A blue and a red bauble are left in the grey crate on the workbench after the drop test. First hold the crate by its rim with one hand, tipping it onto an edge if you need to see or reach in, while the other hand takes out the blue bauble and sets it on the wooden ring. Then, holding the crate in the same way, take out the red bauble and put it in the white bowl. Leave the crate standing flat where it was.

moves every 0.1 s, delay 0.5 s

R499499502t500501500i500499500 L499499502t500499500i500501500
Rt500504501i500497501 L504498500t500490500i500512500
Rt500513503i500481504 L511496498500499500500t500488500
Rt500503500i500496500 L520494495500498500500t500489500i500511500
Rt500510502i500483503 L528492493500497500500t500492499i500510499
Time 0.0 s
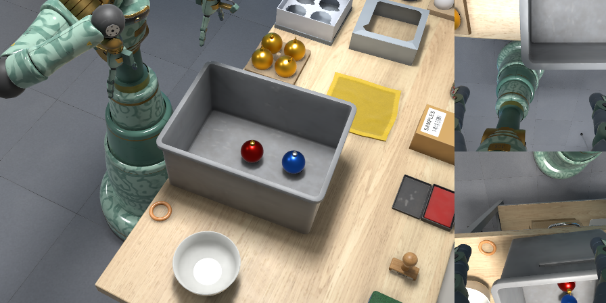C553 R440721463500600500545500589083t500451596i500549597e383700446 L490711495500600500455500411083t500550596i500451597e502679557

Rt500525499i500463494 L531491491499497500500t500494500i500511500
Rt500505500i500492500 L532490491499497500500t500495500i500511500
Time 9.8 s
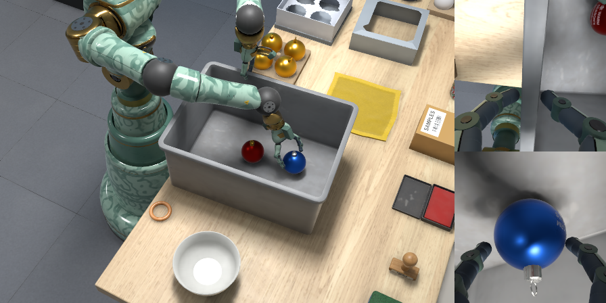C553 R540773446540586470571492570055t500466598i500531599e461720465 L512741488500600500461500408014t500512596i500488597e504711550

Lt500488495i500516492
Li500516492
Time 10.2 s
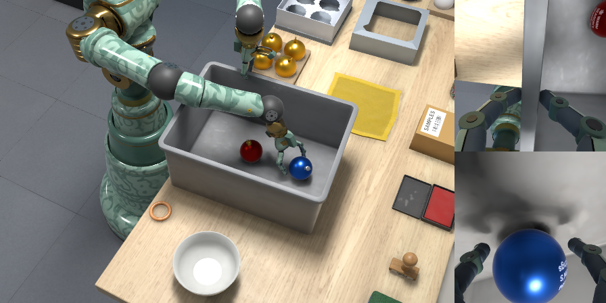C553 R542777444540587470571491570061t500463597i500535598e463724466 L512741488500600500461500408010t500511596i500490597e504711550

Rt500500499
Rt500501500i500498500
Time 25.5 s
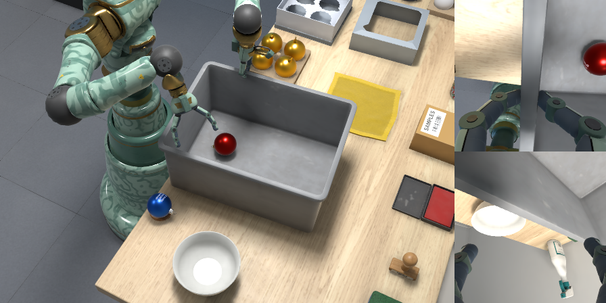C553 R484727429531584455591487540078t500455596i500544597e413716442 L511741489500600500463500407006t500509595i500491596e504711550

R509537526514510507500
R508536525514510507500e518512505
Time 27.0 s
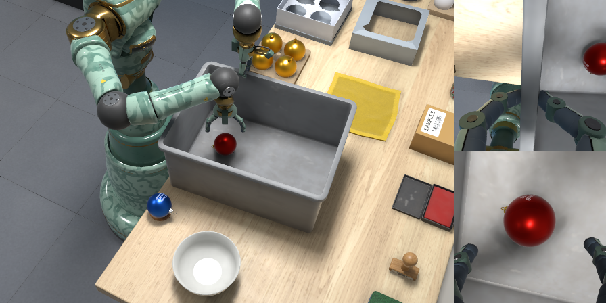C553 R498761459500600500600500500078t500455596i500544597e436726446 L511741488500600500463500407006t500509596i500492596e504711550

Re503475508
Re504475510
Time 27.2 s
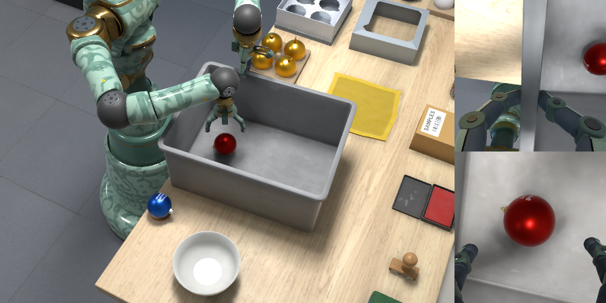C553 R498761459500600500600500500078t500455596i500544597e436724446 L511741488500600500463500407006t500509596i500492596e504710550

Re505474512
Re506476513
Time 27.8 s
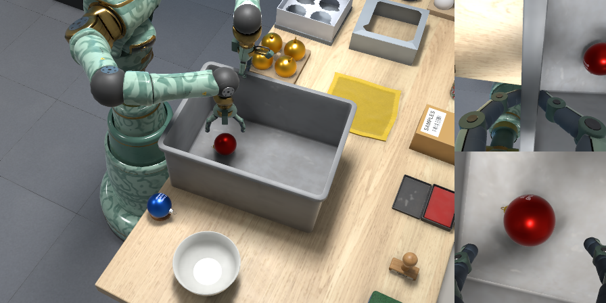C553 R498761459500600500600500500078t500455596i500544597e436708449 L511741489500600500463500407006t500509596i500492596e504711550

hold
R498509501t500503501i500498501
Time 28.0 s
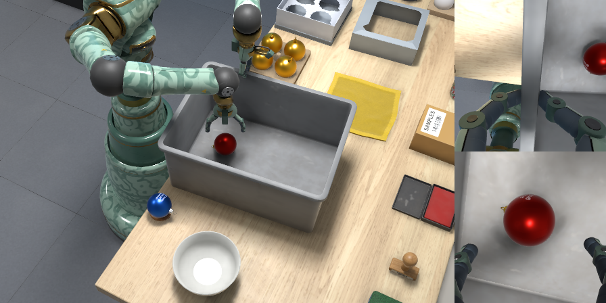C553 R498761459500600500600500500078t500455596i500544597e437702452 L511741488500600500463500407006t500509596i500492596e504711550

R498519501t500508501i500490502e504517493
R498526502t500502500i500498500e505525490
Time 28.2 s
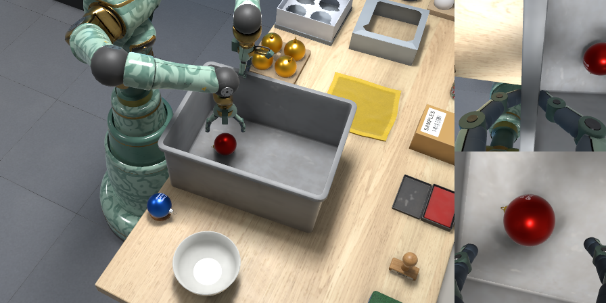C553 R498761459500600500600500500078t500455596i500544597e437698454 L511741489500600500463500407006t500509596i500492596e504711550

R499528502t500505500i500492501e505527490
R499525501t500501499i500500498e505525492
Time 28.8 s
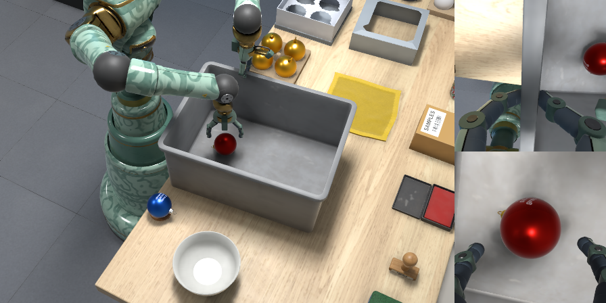C553 R498768459500600500600500500068t500461597i500539598e438703452 L511741489500600500463500407006t500509596i500492596e504711550

Rt500503499i500498499
hold
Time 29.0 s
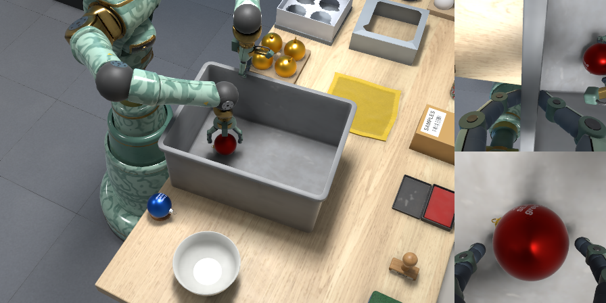C553 R498774459500600500600500500065t500462597i500537598e439708450 L511741488500600500463500407006t500509596i500492596e504711550

R499499502t500503499i500497499
Rt500503500i500496500
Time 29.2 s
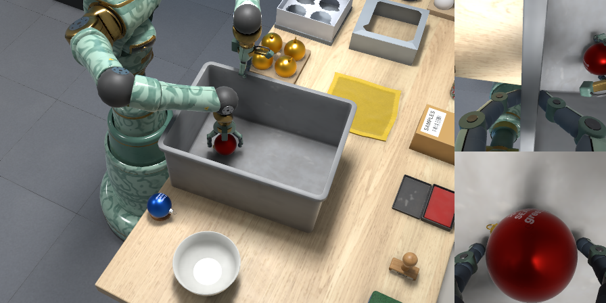C553 R498777459500600500600500500067t500461597i500538597e439711449 L511741488500600500463500407006t500509596i500492596e504711550

Rt500501500i500499500
Rt500503501i500493500
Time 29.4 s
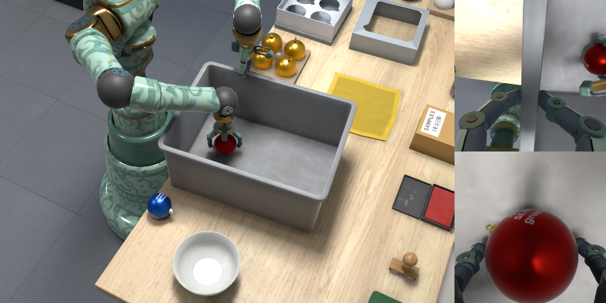C553 R498777459500600500600500500063t500462597i500536598e439712449 L511741488500600500463500407006t500509596i500492596e504711550

Rt500508500i500486499
Rt500512500i500481498
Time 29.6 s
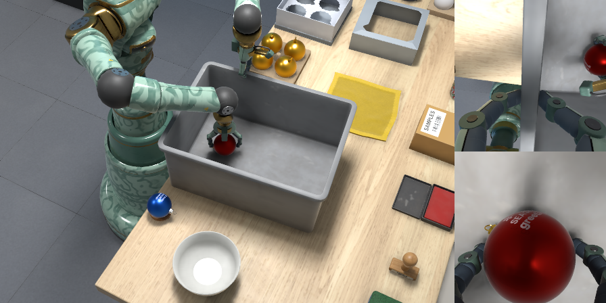C553 R498777459500600500600500500058t500465596i500534597e439712449 L511741488500600500463500407006t500509596i500492596e504711550

hold
Rt500514499i500481498
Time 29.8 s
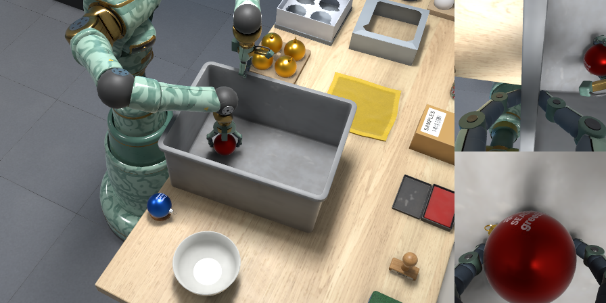C553 R498777459500600500600500500057t500466596i500533597e439712449 L511741488500600500463500407006t500509596i500492596e504711550

hold
hold
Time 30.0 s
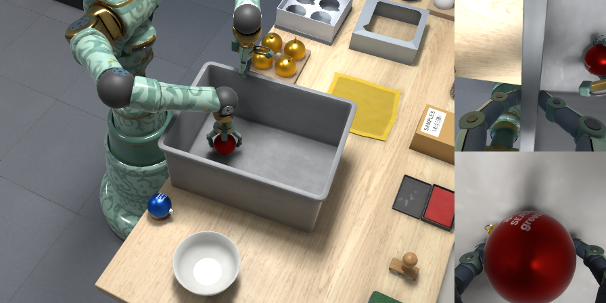C553 R498777459500600500600500500057t500465596i500533597e439711449 L511741488500600500463500407006t500509596i500492596e504711550

R499488497498499500500
R498476492496497499500e494497498
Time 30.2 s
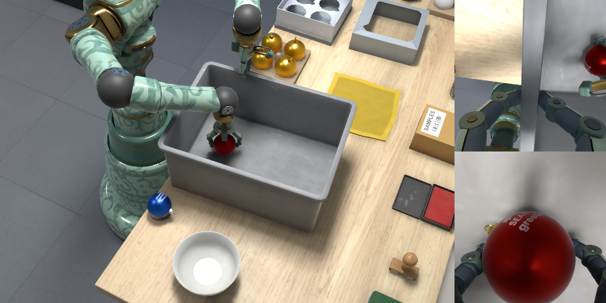C553 R498777459500600500600500500054t500467596i500531597e439711449 L511741488500600500463500407006t500509596i500492596e504711550

R497463487495496498500e490494497
R496454484493495498500e489486500
R496449482492495498500
R497447481492495498500
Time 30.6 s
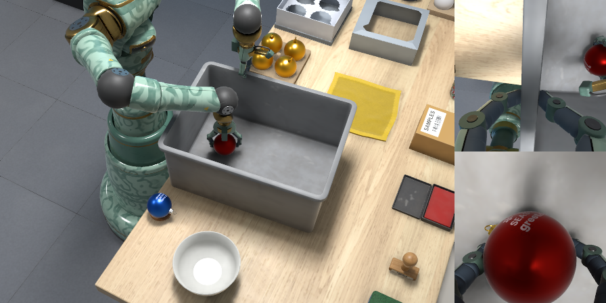C553 R498777459500600500600500500054t500467596i500532597e439711449 L511741488500600500463500407006t500509596i500492596e504711550

R497447480492494498500
R496448478491494498500
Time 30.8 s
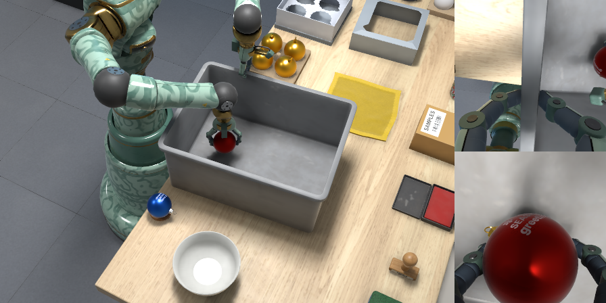C553 R497771456501600496600499503053t500468596i500531597e437710449 L511741488500600500463500407006t500509596i500492596e504711550

R495453473491494498500e495485506
R495458466490494498500e497488505
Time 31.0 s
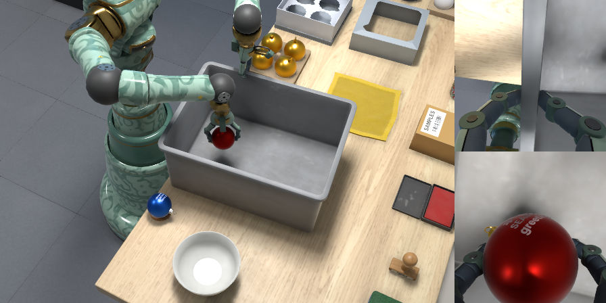C553 R497760452503600491600498507053t500468596i500531597e434707448 L511741488500600500463500407006t500509596i500492596e504711550

R494468458490494498500e499495502
R492478452491494498500e499500500
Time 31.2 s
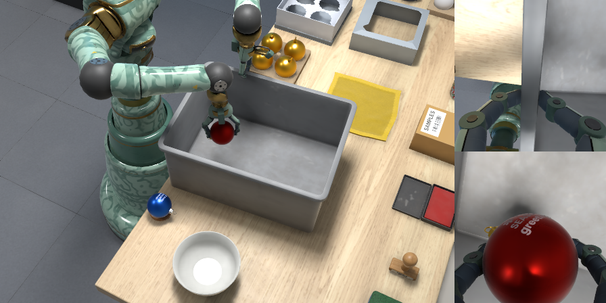C553 R496749447505599486599497511053t500468596i500531597e431704449 L511741488500600500463500407006t500509596i500492596e504711550

R492488448491494498500
R492497447491494498500
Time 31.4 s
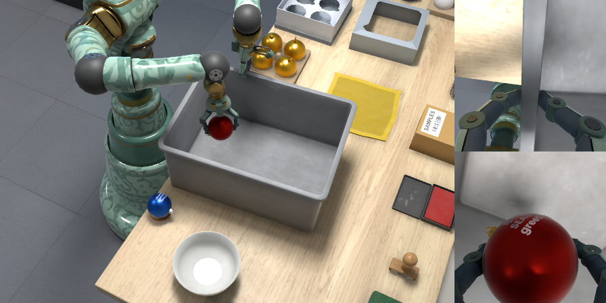C553 R496739442507598480599496516053t500468596i500531597e429701450 L511741488500600500463500407006t500509596i500492596e504711550

R492507448491494498500
R492514450490494497500
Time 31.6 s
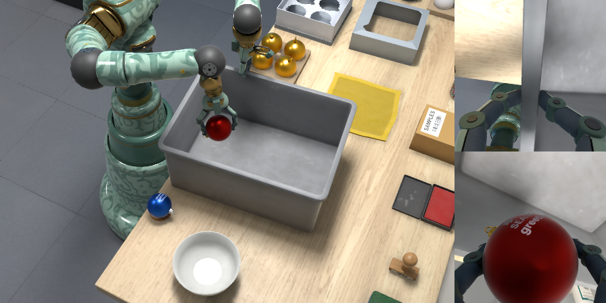C553 R495730434510596473598496520053t500468596i500531597e428698451 L511741488500600500463500407006t500509596i500492596e504711550

R493523454490493497500
R493532458491493498500
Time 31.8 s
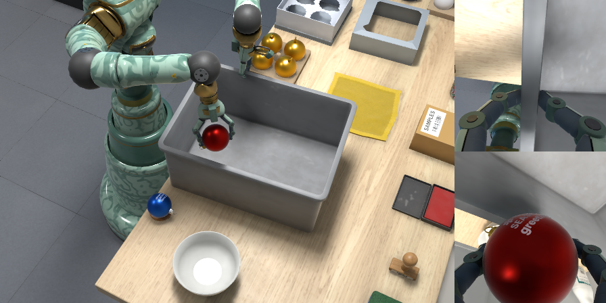C553 R493727423513594468597496525053t500468596i500531597e427697451 L511741489500600500463500407006t500509596i500492596e504711550

R494539464491494498500
R495544470491495498500
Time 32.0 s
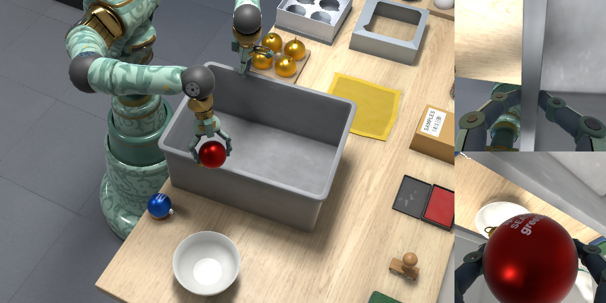C553 R492727411515591463596496529053t500468596i500531597e427699450 L511741488500600500463500407006t500509596i500492596e504711550

R495545474492495498500
R495542477493495498500
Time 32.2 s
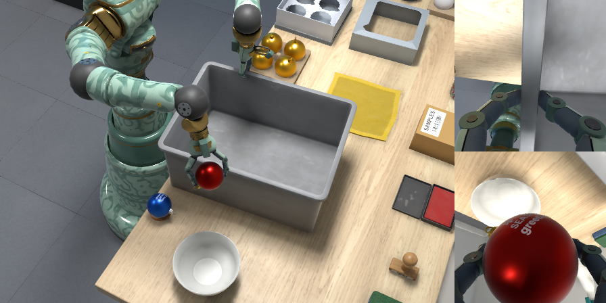C553 R490731399519588457594496534053t500468596i500531597e426703448 L511741488500600500463500407006t500509596i500492596e504711550

R496533483494496498500
R497522489496497499500
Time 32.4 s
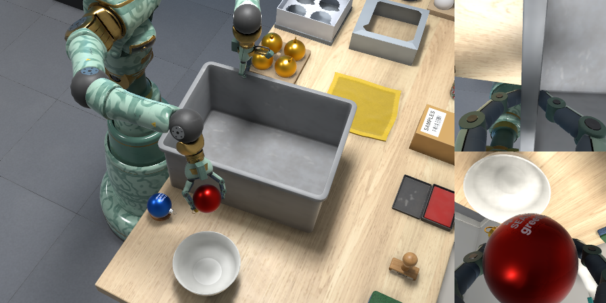C553 R489738390523585452592497539053t500468596i500531597e426707446 L511741488500600500463500407006t500509596i500492596e504711550

R498511496498499499500
hold
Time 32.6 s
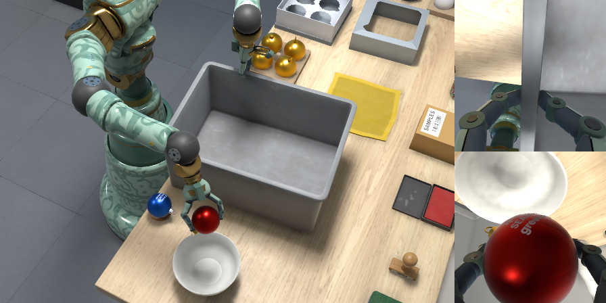C553 R489748384526581448590499543053t500468596i500531597e426713444 L511741488500600500463500407006t500509596i500492596e504711550

hold
hold
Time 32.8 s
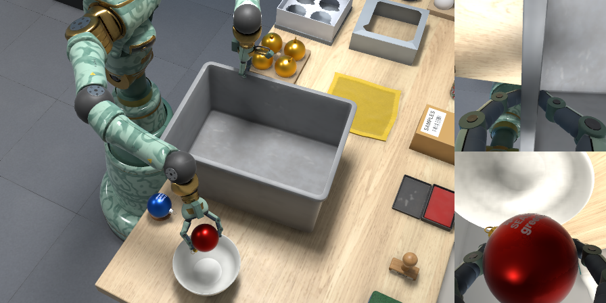C553 R488757378529579445589500546053t500468596i500531597e426718443 L511741488500600500463500407006t500509596i500492596e504711550

hold
hold
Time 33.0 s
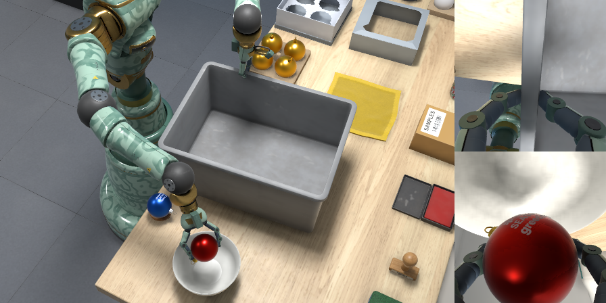C553 R488761376530577444588500547053t500468596i500531597e427721443 L511741488500600500463500407006t500509596i500492596e504711550

R499498504
hold
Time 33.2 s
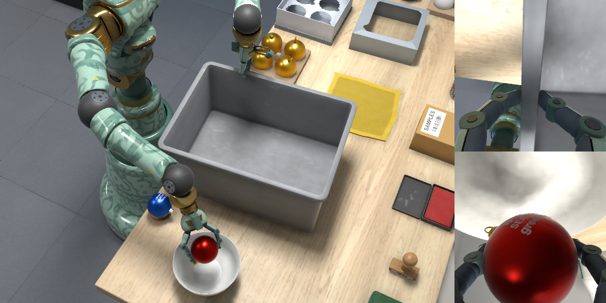C553 R488762376530577444588500547053t500468596i500531597e427722443 L511741488500600500463500407006t500509596i500492596e504711551

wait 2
R498506503
R498514502
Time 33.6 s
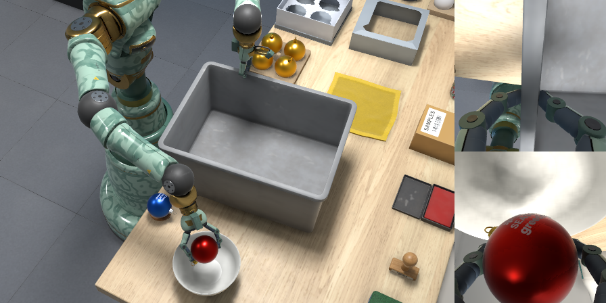C553 R488762376530577444588500547053t500468596i500531597e427722443 L511741488500600500463500407006t500509596i500492596e504711550

R497520502
R498523502
R498521502499499500500
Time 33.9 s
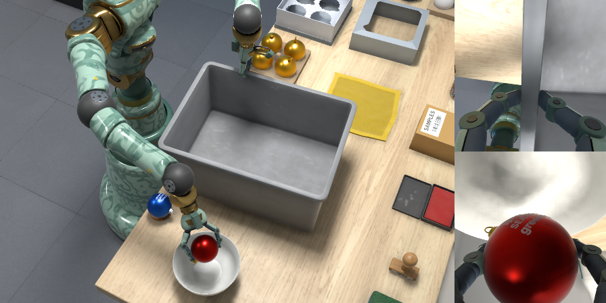C553 R488762376530577444588500547053t500468596i500531597e427722443 L511741488500600500463500407006t500509596i500492596e504711550

R498517502
R498513503500500500500
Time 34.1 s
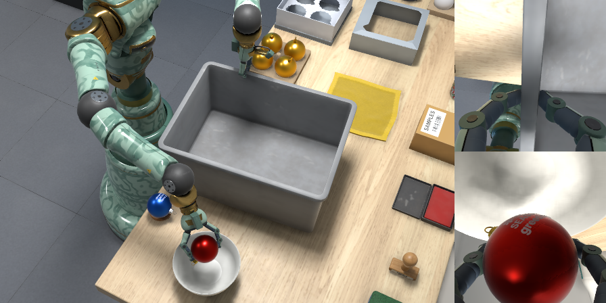C553 R488763376530577444588500547053t500468596i500531597e427722443 L511741488500600500463500407006t500509596i500492596e504711550

R498510503t500509500i500485499
R498505503t500503500i500495500
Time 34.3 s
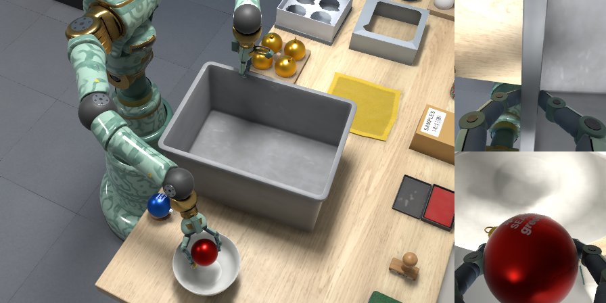C553 R487767376530577444588500547053t500468596i500531597e427724443 L511741488500600500463500407006t500509596i500492596e504711550

Rt500499500i500501500
Rt500497500i500503500
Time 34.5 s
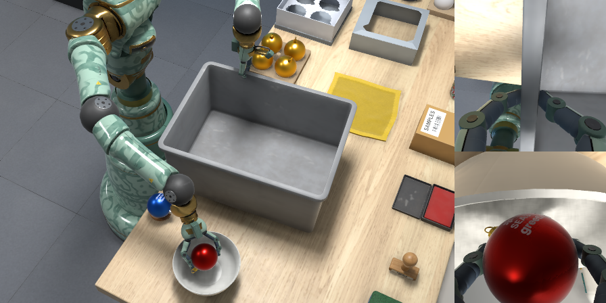C553 R487772376531576443588500548053t500468596i500531597e427727443 L511741488500600500463500407006t500509596i500492596e504711550

Rt500495500i500505500
Rt500491500i500509500
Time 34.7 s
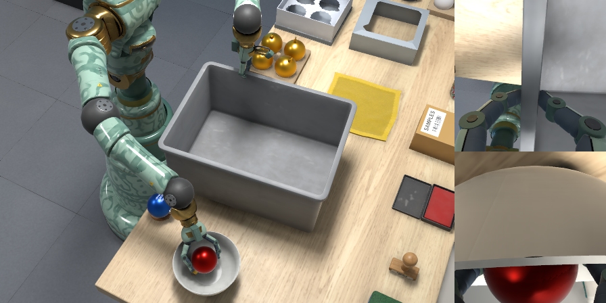C553 R487775376531576443588500548053t500468596i500531597e428728443 L511741488500600500463500407006t500509596i500492596e504711550

Rt500494500i500507500
Ri500504500
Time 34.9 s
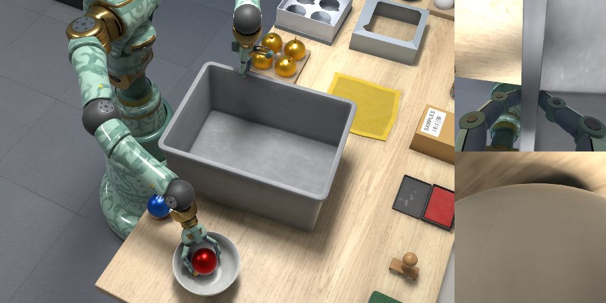C553 R487777376531577443588500548053t500468596i500532597e428729443 L511741488500600500463500407006t500509596i500492596e504711550

hold
hold
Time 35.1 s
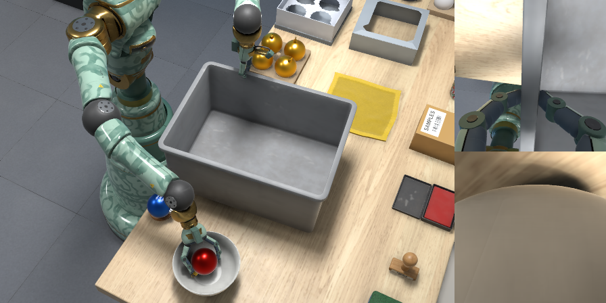C553 R487777376531577443588500548057t500466596i500534597e428729443 L511741488500600500463500407006t500509596i500492596e504711550

hold
hold
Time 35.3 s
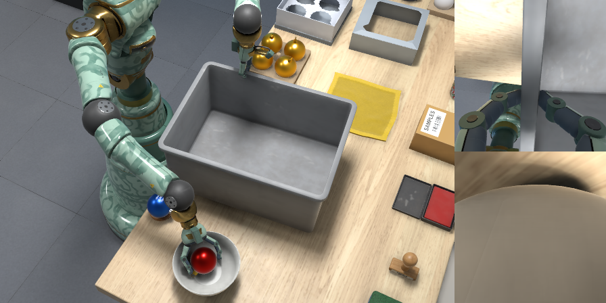C553 R487777376531577443588500548064t500462596i500537597e428729443 L511741488500600500463500407006t500509596i500492596e504711550

R498488505e500493500 Lt500477485i500533470
R496475508e494483498 Lt500491496i500515493
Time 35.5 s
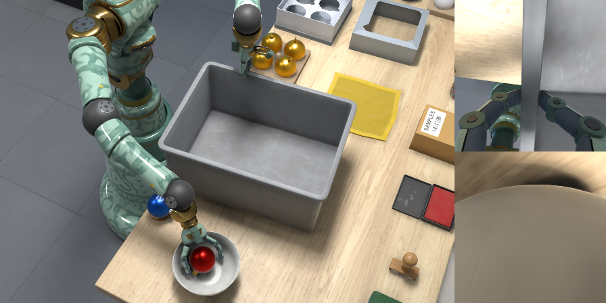C553 R487777376531577443588500548071t500459596i500541597e428729443 L511741488500600500463500407006t500509596i500492596e504711550

R494461511e487479498 Lt500501500i500499500
R493452513t500496500i500506500 Lt500503500i500497500
R494448514t500492500i500508500 Lt500504500i500496500
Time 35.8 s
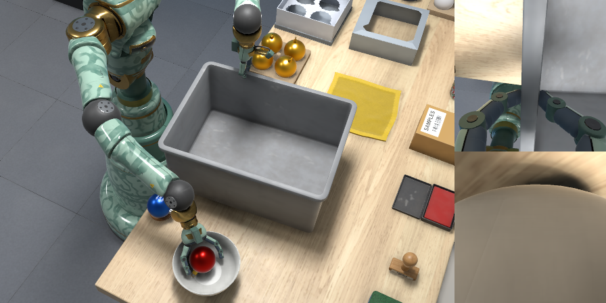C553 R487777376531577443588500548072t500459596i500541597e428729443 L511741488500600500463500407006t500509596i500492596e504711550

R494450513 L499497502t500501500i500499500
R495460510 L500490502t500508500i500492500
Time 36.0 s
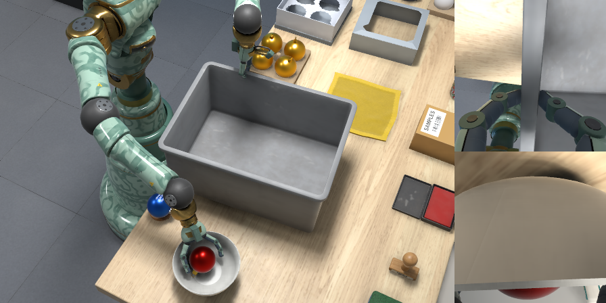C553 R487774376531577443588500548072t500459596i500541597e427728443 L511741488500600500463500407007t500509596i500492596e504711550

R496472508 L500479502t500519500i500481500
R498486505 L499471502499500499500t500521500i500478500
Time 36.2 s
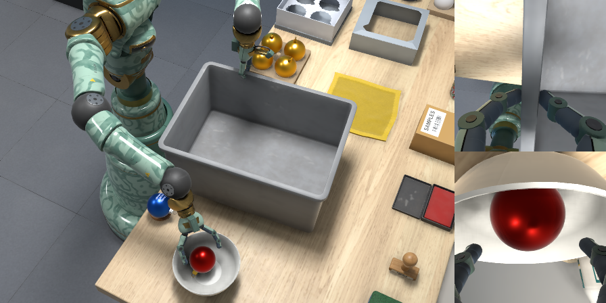C553 R485766378531577443588500548072t500459596i500541597e424723442 L511741488500600500463500407010t500511596i500490597e504711551

R499494503 L498466502497500498500t500516500e489478497
L499459502494500497500e488475500
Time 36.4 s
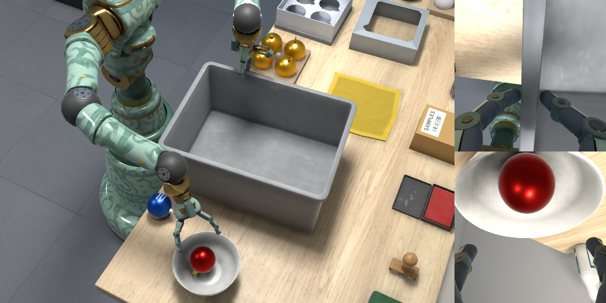C553 R484755381531577443588500548083t500453596i500547597e419718442 L511740489500600500463500407014t500513596i500488597e504711550

L499456503492500495500
R499499502 L498463503493500495500
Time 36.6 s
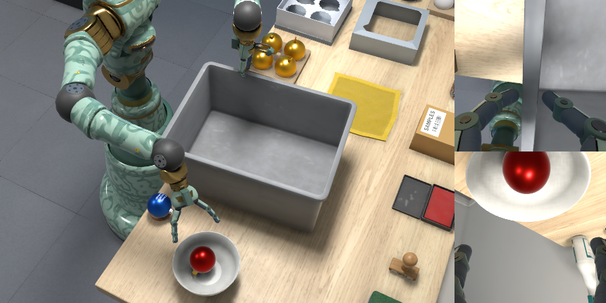C553 R483747383531577443588500548083t500451596i500549597e417716442 L511738489500600500463500407020t500516596i500485597e504710550

L499474502495500497500
L499487502
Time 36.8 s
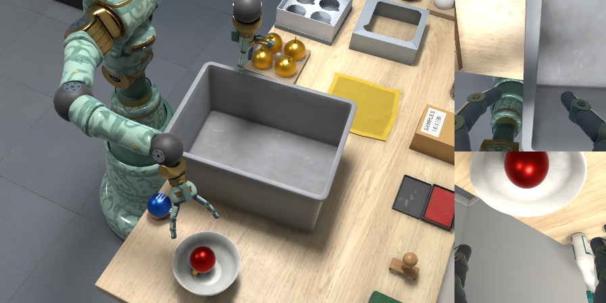C553 R483745383531577444588500548083t500451596i500549597e416715442 L511731488501600499463499407049t500531596i500471597e502707549

L499495502
hold
